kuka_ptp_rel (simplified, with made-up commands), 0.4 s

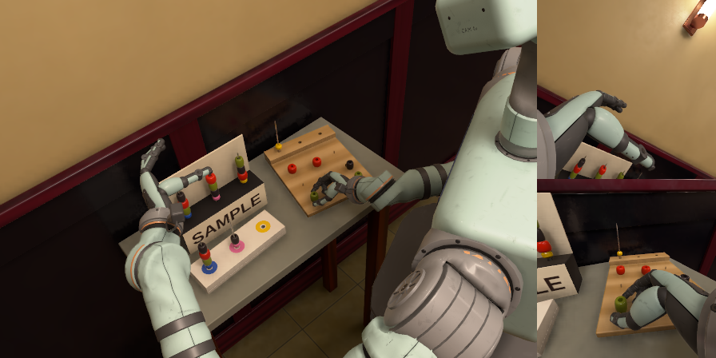R joints -5 24 -37 114 -15 -75 149, 399 -181 29, 65 38 -66, 51 -86 0, 17, tips 13 19 104, 13 60 106, 5 37 62. L joints 31 47 -16 110 113 -33 49, 487 116 402, -7 -100 -4, -98 8 -19, 81, tips 13 10 103, 18 -89 104, 3 -89 105. Torso joints 367. Camera 17 538 962, 40 -56 -72, -87 -47 -12

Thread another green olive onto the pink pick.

R: GRIP(6.8)
R: SET_thumb({thumb_x 0.1, thumb_y 2.7, thumb_z 0.0})
R: SET_index({index_x 0.1, index_y -6.3, index_z 0.1})
